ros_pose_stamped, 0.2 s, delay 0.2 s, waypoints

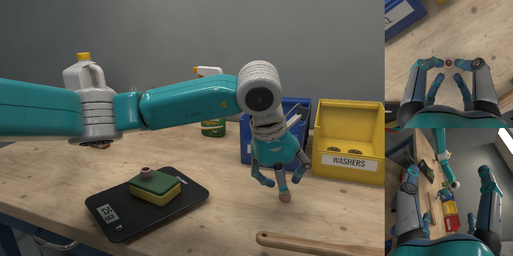R 361 -77 1192, -8 99 -7, 92 10 38, 126, tips 0 -73 123, 72 0 123, 0 72 123, -72 0 123. L 579 365 951, 34 10 -93, 82 -51 25, 30, tips 0 22 122, 21 0 122, 0 -22 122, -22 0 122. Camera 273 -27 1253, 29 89 -36, 94 -33 -6
right_pose: {position: {x: 0.3614, y: -0.0766, z: 1.1919}, orientation: {x: -0.383, y: -0.623, z: -0.553, w: 0.399}}
right_gripper: {position: 0.1261}
right_thumb: {thumb_x: 0.0000, thumb_y: -0.0725, thumb_z: 0.1232}
right_index: {index_x: 0.0724, index_y: 0.0000, index_z: 0.1233}
right_middle: {middle_x: 0.0000, middle_y: 0.0724, middle_z: 0.1233}
right_ring: {ring_x: -0.0724, ring_y: 0.0000, ring_z: 0.1233}
left_pose: {position: {x: 0.5794, y: 0.3647, z: 0.9513}, orientation: {x: 0.850, y: 0.494, z: 0.177, w: 0.045}}
left_gripper: {position: 0.0305}
left_thumb: {thumb_x: 0.0000, thumb_y: 0.0221, thumb_z: 0.1218}
left_index: {index_x: 0.0207, index_y: 0.0000, index_z: 0.1217}
left_middle: {middle_x: 0.0000, middle_y: -0.0218, middle_z: 0.1218}
left_ring: {ring_x: -0.0222, ring_y: 0.0000, ring_z: 0.1216}

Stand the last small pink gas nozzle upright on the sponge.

right_pose: {position: {x: 0.3611, y: -0.0767, z: 1.1922}, orientation: {x: -0.382, y: -0.624, z: -0.553, w: 0.399}}
left_pose: {position: {x: 0.5851, y: 0.3671, z: 0.9343}, orientation: {x: 0.852, y: 0.495, z: 0.164, w: 0.039}}
left_gripper: {position: 0.0266}
left_thumb: {thumb_x: 0.0000, thumb_y: 0.0216, thumb_z: 0.1225}
left_index: {index_x: 0.0204, index_y: 0.0000, index_z: 0.1220}
left_middle: {middle_x: 0.0000, middle_y: -0.0202, middle_z: 0.1213}
left_ring: {ring_x: -0.0208, ring_y: 0.0000, ring_z: 0.1211}
